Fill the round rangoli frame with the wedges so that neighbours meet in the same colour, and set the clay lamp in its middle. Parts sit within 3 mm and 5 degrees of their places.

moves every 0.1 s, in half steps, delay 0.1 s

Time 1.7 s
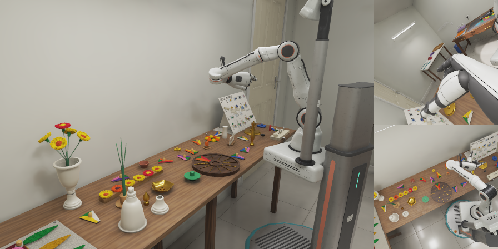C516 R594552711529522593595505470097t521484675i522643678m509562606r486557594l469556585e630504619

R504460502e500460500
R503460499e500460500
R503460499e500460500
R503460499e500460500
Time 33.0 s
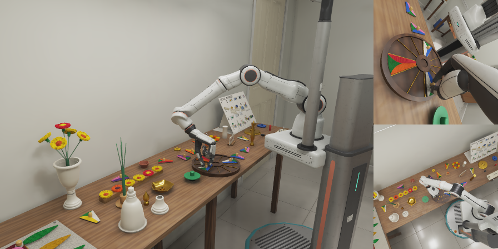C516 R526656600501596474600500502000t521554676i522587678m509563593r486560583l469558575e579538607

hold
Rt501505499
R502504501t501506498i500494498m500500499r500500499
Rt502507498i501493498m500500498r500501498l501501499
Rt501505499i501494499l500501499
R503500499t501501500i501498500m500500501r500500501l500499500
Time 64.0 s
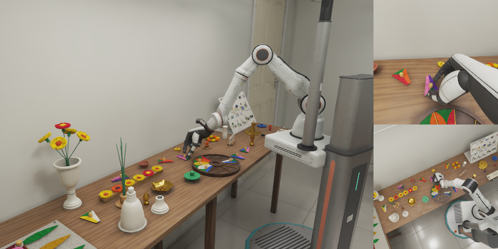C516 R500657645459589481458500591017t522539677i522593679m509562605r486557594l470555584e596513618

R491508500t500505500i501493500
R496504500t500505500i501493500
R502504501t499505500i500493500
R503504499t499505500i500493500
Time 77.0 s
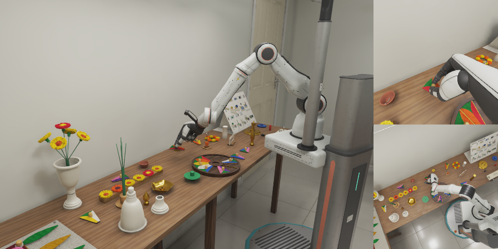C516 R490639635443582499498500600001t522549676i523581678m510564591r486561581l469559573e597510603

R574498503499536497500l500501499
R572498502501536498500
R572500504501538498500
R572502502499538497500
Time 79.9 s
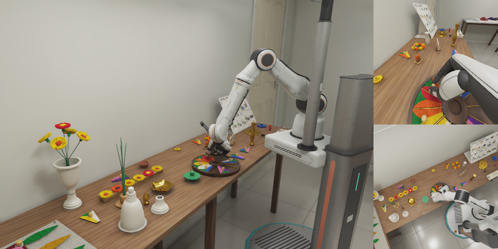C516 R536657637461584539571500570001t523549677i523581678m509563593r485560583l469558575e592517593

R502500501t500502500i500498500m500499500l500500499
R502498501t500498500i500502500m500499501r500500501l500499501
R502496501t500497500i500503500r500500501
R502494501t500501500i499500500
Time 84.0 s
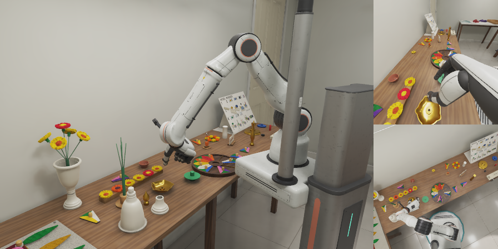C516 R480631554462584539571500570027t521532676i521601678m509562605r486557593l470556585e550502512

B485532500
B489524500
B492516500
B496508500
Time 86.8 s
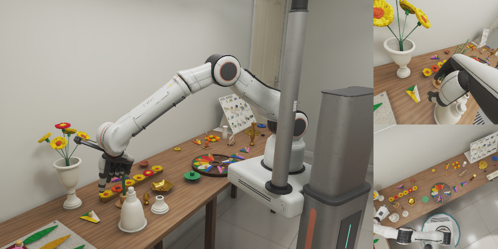C516 R419631495474596503505498600027t521532676i521601678m509562605r486557593l470556585e527523487

R462568519496484494500
R472558515497490496500
R482544513498494499500
R492524507
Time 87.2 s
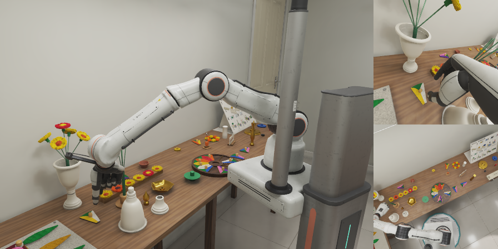C516 R412644497479598499496500600027t521532676i521601678m509562605r486557593l470556585e520534488

hold
hold
hold
hold
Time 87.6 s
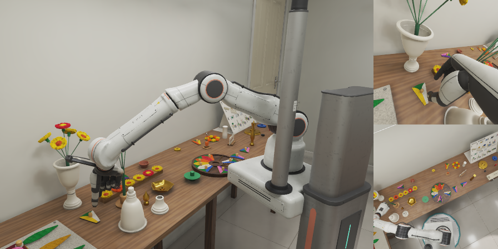C516 R412645498478598499496500600027t521532676i521601678m509562605r486557593l470556585e520534488

R503500504
hold
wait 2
R488518492
R474536480
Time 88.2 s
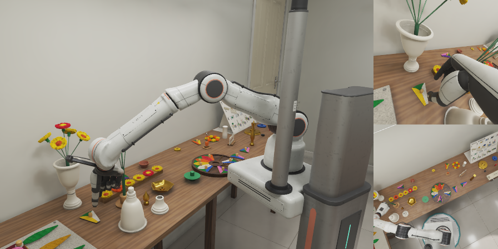C516 R412645498478597499496500600027t521532676i521601678m509562605r486557593l470556585e519536488

R474540480
R482526487
R493510492
R499500497
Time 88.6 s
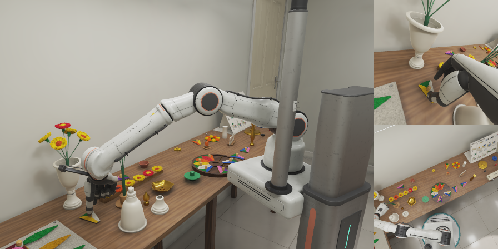C516 R406653494478598499496500600027t521532676i521601678m509562605r486557593l470556585e516546486

hold
R502498501
R502500501t500502500i500497500
R500506500t500505500i500494500
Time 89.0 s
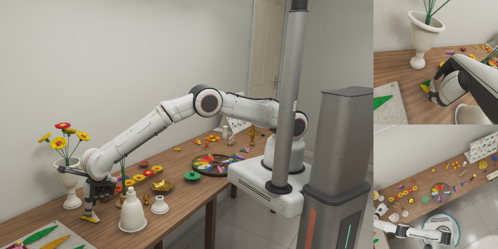C516 R406653494478598499496500600027t521533676i521600678m509562605r486557593l470556585e516546486

R498514499
R498516499t500504500i500494500
R497514501t500503500i500494500
R497510501t500503500i500494500
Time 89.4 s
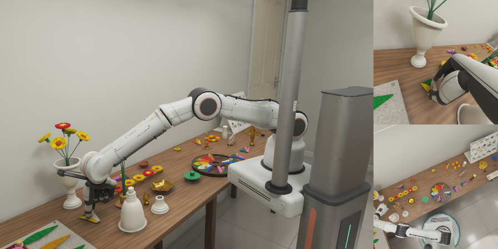C516 R405657494478598499496500600018t522538676i522593678m509562605r486557593l470556585e515549486

R500508500t500504500i500494500
R502506501t499504500i500494500
R502504501t500504500i501494500
R502504501t500504500i501494500
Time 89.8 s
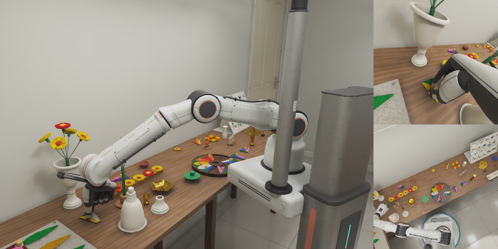C516 R405659494478598499496500600009t521543677i522585679m509562605r486557593l470556585e515551486

R503504499t500504500i501494500
Rt500504500i501494500
Rt500505500i500498499
Rt499500500i500497499
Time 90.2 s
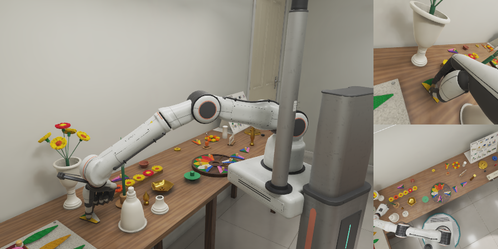C516 R405659494478597499496500600002t522547677i523581679m509562605r486557593l470556585e515551486

Rt500504499i501493498m500500499r500501499l500500499
R502502501t501507498i502488497m500500495r500501496l500500496
Rt501511497i502486496r500500496l501501496
Rm500500495r500500496l501501496
Rm500500496r500500496l501501496
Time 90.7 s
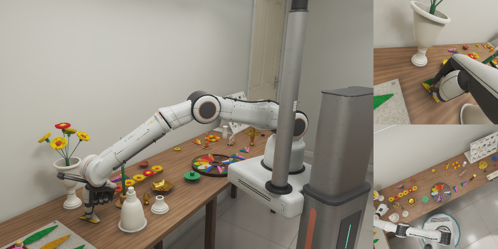C516 R405659494478597499496500600001t522547677i523578679m509562601r486557589l470556581e515551486

Rm500500496r500501496
Rm500500496r500501496l500501497
R503500499m500500496r500501496l500501497
R503492499i502489496m500500496r500501496l500501497
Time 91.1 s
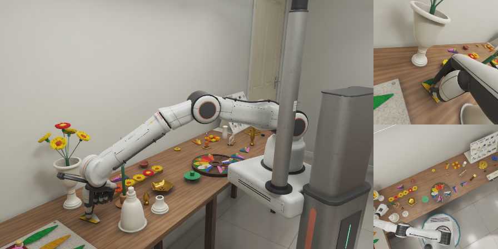C516 R405659494478597499496500600001t521547677i523578679m509562595r486558584l470558576e515551486

R503482499m500500496l500501497
R502464501t500507498i501492497m500501496r499502498
R504448500t500504499i500495499m500501498
R509430495501498503500t501505498m500501501r499501500l501500501
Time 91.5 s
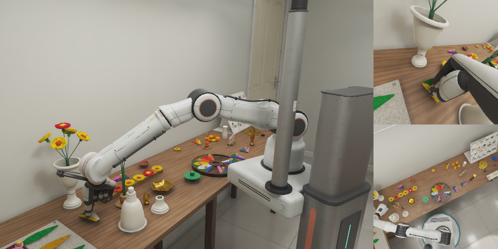C516 R405654494478597499496500600002t521547677i523578678m509563590r486560581l469559573e516546486

R519414489503498504500t501506498i501494498m500500502r500500501
R530400484503500504500r500500502l501499502
R544392479503500504500t501508498i501493497r500500501l500500501
R557390479503500504500t501509498i501492497m500500499r500501499l500500499
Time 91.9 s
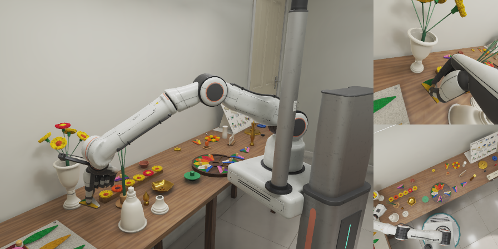C516 R409635491474597500495499600003t521547676i523578679m509563592r486560582l469558575e524528486

R567396482503502504500t501510498i502491497m500500498r500501498l500501498
R580406488501504503500t501511497i502490497r500501498
R591420496501506503500t501512497i502489497m500500498r500501498
R603440513500510500500i501489496
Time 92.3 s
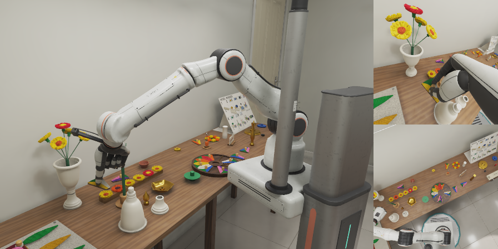C516 R425613488470595501496498600002t521547676i523578679m509564590r486561580l469559573e540508487

R611462528501512498500t501511497
R607484551500514496500
R600500569500518496500
R591510583498522495500
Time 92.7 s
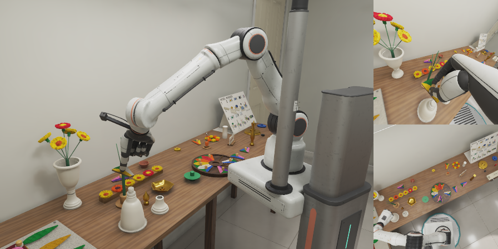C516 R447606495469595504505498600002t521547676i523578678m509564590r486561580l469559573e555495493

R584516591499522493500
R578520594499524493500
R575524597501526494500
R570524597500526496500
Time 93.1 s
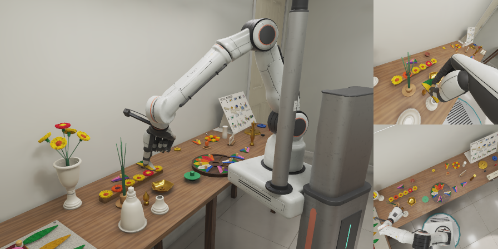C516 R465610515472596507522500598002t521547676i523578678m509564590r486561580l469559573e563491500

R570524602500528496500
R570524602498530495500
R567524598498530495500t501510497i502490497
R569522599500530496500t501511497i502489497
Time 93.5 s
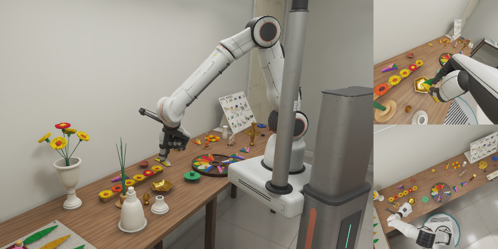C516 R480616536476597510541501591002t521547676i523578678m509564590r486561580l469559573e566489507

R569522599502532496500
R567522598502532496500
R568522596500532496500
R570522597500534496500
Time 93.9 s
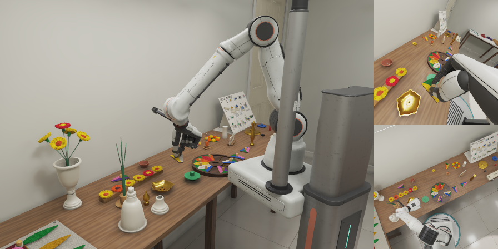C516 R495621558481597514561501579002t521547676i523578679m509564589r486561580l469559573e566489513

R573522596501534498500
R573522596501534498500
R572520594502534496500
R574520594502534496500
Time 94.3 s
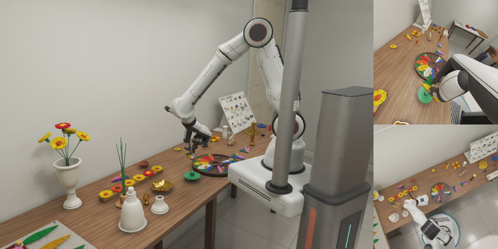C516 R511626579486598517579501562002t521547676i523578679m509564589r486561580l469559573e564490522

R574522594503534499500
R576524595503536499500
R576524594504534497500
R577526592504532497500
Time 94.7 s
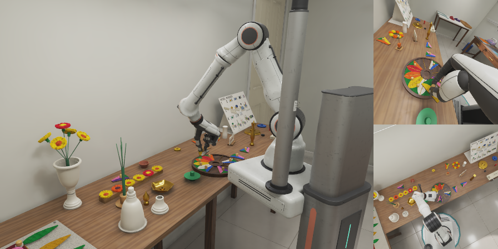C516 R527631600491598519592500540002t521547676i523578679m509564589r486561580l469559573e562494533

R580528591503534499500
R579532588503534499500
R576534585503530499500
R572540576503528499500
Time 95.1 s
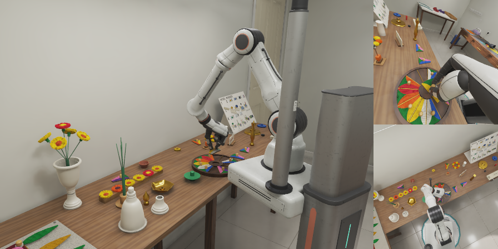C516 R544638619497598521599500516002t521547676i523578679m509564589r486561580l469559573e562500548

R562542564503524499500
R546544547503518499500
R531538528502512501500
R516522512
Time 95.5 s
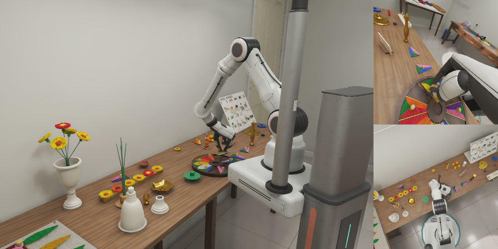C516 R556647632500598521600500500002t521547676i523578679m509564589r486561580l469559573e562508560

R507506504503502499500
hold
Rt502508498i501492497
Rt501505499i500495498m500500501r499500500
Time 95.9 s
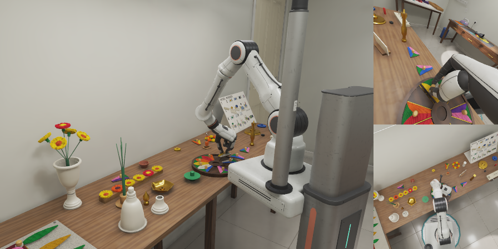C516 R558649633500598522600500498002t521547676i523578679m509564589r486561580l469559573e562508560

Rm500500502r500499502l501499501
R499498497m500499503l501499502
Rr500499502l501499502
hold
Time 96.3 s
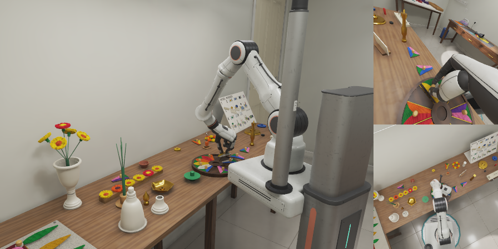C516 R558649633501597522600500498002t522547677i523579679m509563592r486560582l469558574e561508560

hold
R506502501500498500500
R510506503500494500500
R510512503
R506518501
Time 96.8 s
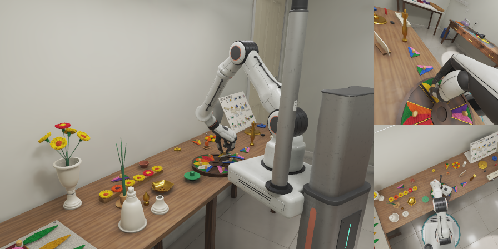C516 R559650633500598522600500501002t522547677i523579679m509563592r486559582l469558575e562509561

R503522499
R501522498
R501520498
R501516498
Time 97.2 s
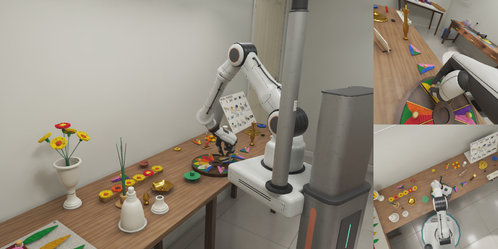C516 R559655634500598522600500501002t522547677i523579679m509563592r486559582l469558575e560512563

hold
R503502499i501494498m500500501r500500501l501500501
Rt501507498i501493498r500501500l501500500
Rt501508498i501492498m500501498r500501498l500501499
Rt501506498i501493498m500501498
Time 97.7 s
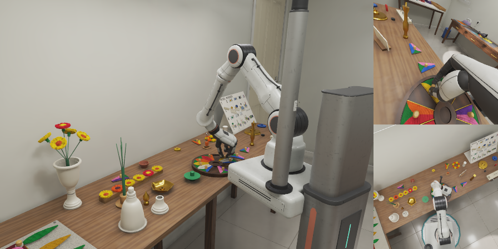C516 R559656634500597522600500501002t522547676i523579679m509563593r486560582l469558575e560512564

R503500499t500502499i500498499m500499500r500499500l501500500
R503498499t500499500i500501500m500499502r500499502l501499501
R501496498
R501494498i500501500
R501488498t500499500i500501500
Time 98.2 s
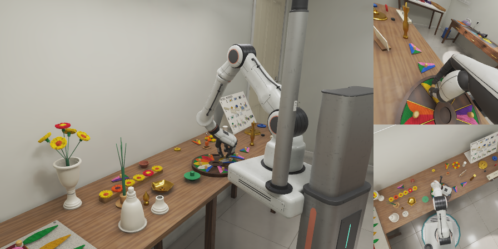C516 R559656634500597522600500501004t521546676i523580679m509563593r486559583l469558575e560512564

R503482499t500498500i499502500
R503474499t500492500i498512499m500500503r500499503l500499502
R501468498t500488500i499516499m500499507r500500504
R501464498t500487500i499517500m499499507r500500505l500499502
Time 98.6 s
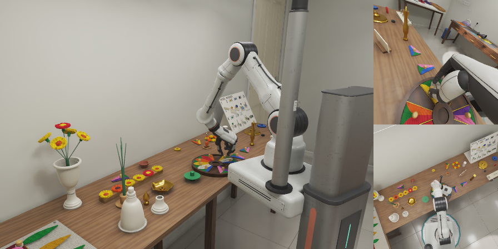C516 R559651633500597522600500501017t521538677i522591678m510562597r486559586l469557577e562509561

R501462503500498500500t500493500m499500507r499501505l500500502
R492454521502492501500t500499500i500504500m500500503r500500503l500500502
R482446540504486502500m500500503r500500503l501500502
R474444561504480502500m500500502r500499502l501500502
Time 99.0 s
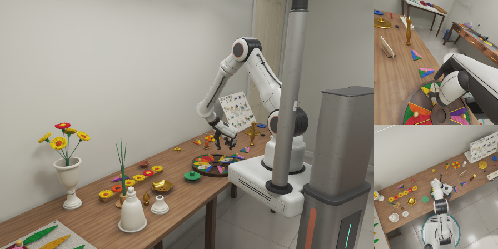C516 R557641638498597524600500507028t521532677i522600678m509562604r486559591l469556579e565505557

R470448574503474504500r500499502l501500502
R464452582503472504500l500500502
R461456583504470504500r500499501l500500502
R462462586505470503500r500499501l500500502
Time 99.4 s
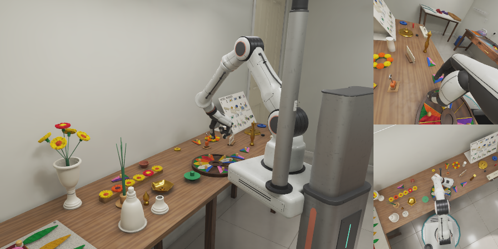C516 R549631656491597523596502527027t521532677i522601678m509562605r486558593l469556582e566505559

R461468588505470503500
R458476589506468505500l501499502
R458480589506466505500
R459488591509466504500
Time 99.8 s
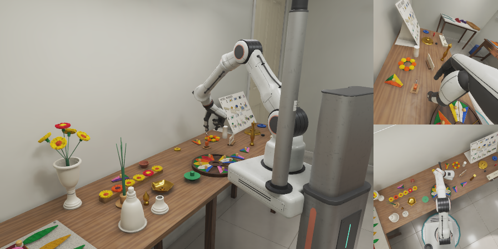C516 R539625675484596522587503550027t521532677i522601678m509562605r486557594l470555584e566509564

R460498590508466506500
R460514590508464506500
R464530587509464504500
R468550578509466504500
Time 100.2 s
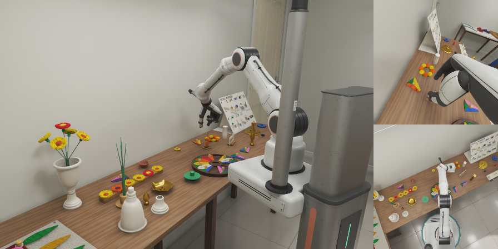C516 R530628695476595520570503571027t521532677i522601678m509562605r486557594l470555585e566519573

R475564573509468504500
R482570558509472504500
R488568543506478505500
R488558528504484504500
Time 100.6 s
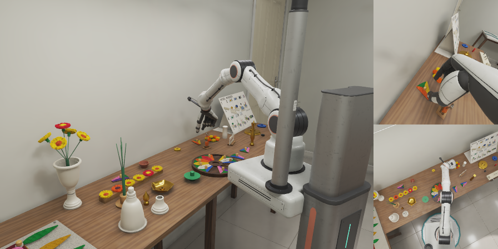C516 R525642708471594517553501585027t521532677i522601678m509562605r486557594l470555585e566533583

R492550516505490503500
R490544511
R488544505
R490526502
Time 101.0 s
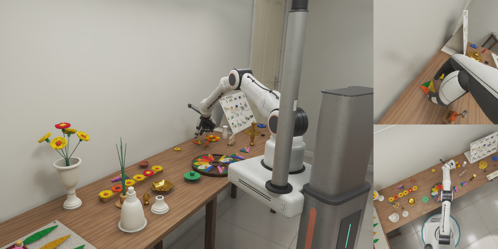C516 R523652712469594517549500587027t521532677i522601678m509562605r486557594l470555585e565542587

R496508498502500501500
hold
hold
R500504500t500503500i499498500
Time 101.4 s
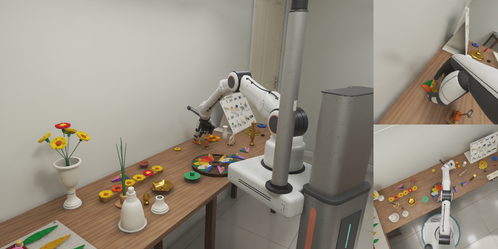C516 R523653712469593518549500587027t521532677i522601678m509562605r486557594l470555585e565543587

R499512502t500505500i499495500
R499514502i500495500
R499514502t500504500i500494500
R499510502t500504500i500494500
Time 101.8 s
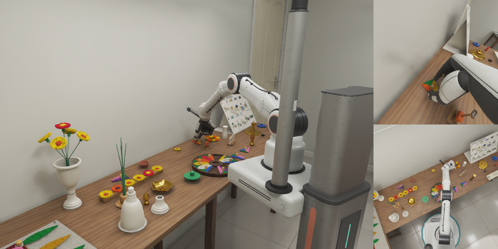C516 R522657712469593518549500587020t521538677i521596678m509562605r486557594l470555585e564546588

R500508500t500504500i500494500
R501506498t500504500i500494500
R501506498t500504500i501494500
R501504498t500504500i501494500
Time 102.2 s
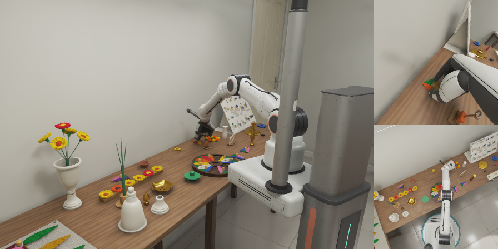C516 R522659713469593518549500587011t522543677i522588678m509562605r486557594l470555585e564547588

R501504498t500504500i501494500
Rt499504500i500494500
Rt499505500i500494500
Rt499505500i500499500
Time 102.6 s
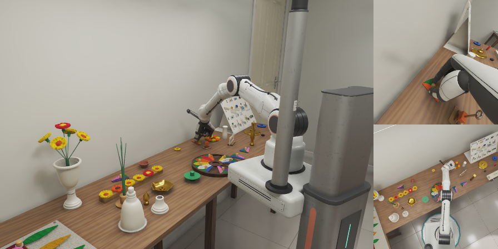C516 R522659713469593518549500587003t522547677i522582679m509562605r486557594l470555585e564548588

Rt500505500i500500499
Rt500503499i501494498
Rt500506498i502488497m500500497r500500497l500501498
Rt500509497i502485496m500499495r500500496l501500496
